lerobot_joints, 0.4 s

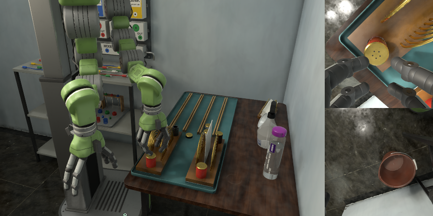R joints 70 -31 82 65 115 153 -16, 202 -535 155, 0 0 -100, 48 88 0, 126, tips 18 -74 147, 18 74 147, -18 74 147, -18 -74 147. L joints -63 38 21 40 137 124 56, 344 -317 115, 0 0 -100, 81 59 0, 25, tips 18 21 147, 18 -20 146, -18 -19 146, -18 19 147. Torso joints 664. Base. Camera 511 -1138 698, -14 88 -45, 99 16 -1
{"right_j1.pos": 70.2, "right_j2.pos": -31.4, "right_j3.pos": 81.6, "right_j4.pos": 64.7, "right_j5.pos": 115.3, "right_j6.pos": 153.4, "right_j7.pos": -16.1, "right_grip.pos": 100, "right_thumb_x.pos": 18.4, "right_thumb_y.pos": -73.8, "right_thumb_z.pos": 146.7, "right_index_x.pos": 18.4, "right_index_y.pos": 73.7, "right_index_z.pos": 146.7, "right_middle_x.pos": -18.4, "right_middle_y.pos": 73.7, "right_middle_z.pos": 146.7, "right_ring_x.pos": -18.4, "right_ring_y.pos": -73.7, "right_ring_z.pos": 146.7, "left_j1.pos": -62.9, "left_j2.pos": 38.4, "left_j3.pos": 21.2, "left_j4.pos": 40.5, "left_j5.pos": 136.8, "left_j6.pos": 123.9, "left_j7.pos": 55.9, "left_grip.pos": 20, "left_thumb_x.pos": 18.5, "left_thumb_y.pos": 21.4, "left_thumb_z.pos": 146.7, "left_index_x.pos": 18.4, "left_index_y.pos": -19.7, "left_index_z.pos": 146.3, "left_middle_x.pos": -18.4, "left_middle_y.pos": -19.4, "left_middle_z.pos": 146.5, "left_ring_x.pos": -18.4, "left_ring_y.pos": 19.4, "left_ring_z.pos": 146.6, "t1.pos": 663.5, "forward.pos": 0.0, "left.pos": 0.0, "turn_left.pos": 0.0}

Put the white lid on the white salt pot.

{"right_j1.pos": 70.1, "right_j2.pos": -31.3, "right_j3.pos": 81.4, "right_j4.pos": 64.8, "right_j5.pos": 115.4, "right_j6.pos": 153.3, "right_j7.pos": -16.0, "right_grip.pos": 100, "right_thumb_x.pos": 18.4, "right_thumb_y.pos": -73.8, "right_thumb_z.pos": 146.7, "right_index_x.pos": 18.4, "right_index_y.pos": 73.6, "right_index_z.pos": 146.7, "right_middle_x.pos": -18.4, "right_middle_y.pos": 73.6, "right_middle_z.pos": 146.7, "right_ring_x.pos": -18.4, "right_ring_y.pos": -73.6, "right_ring_z.pos": 146.7, "left_j1.pos": -56.3, "left_j2.pos": 25.8, "left_j3.pos": 36.4, "left_j4.pos": 46.8, "left_j5.pos": 125.9, "left_j6.pos": 140.2, "left_j7.pos": 47.2, "left_grip.pos": 25, "left_thumb_x.pos": 18.4, "left_thumb_y.pos": 23.3, "left_thumb_z.pos": 146.7, "left_index_x.pos": 18.4, "left_index_y.pos": -24.3, "left_index_z.pos": 146.4, "left_middle_x.pos": -18.4, "left_middle_y.pos": -23.9, "left_middle_z.pos": 146.5, "left_ring_x.pos": -18.4, "left_ring_y.pos": 24.2, "left_ring_z.pos": 146.5, "t1.pos": 663.7, "forward.pos": -0.1, "left.pos": 0.3, "turn_left.pos": 0.0}
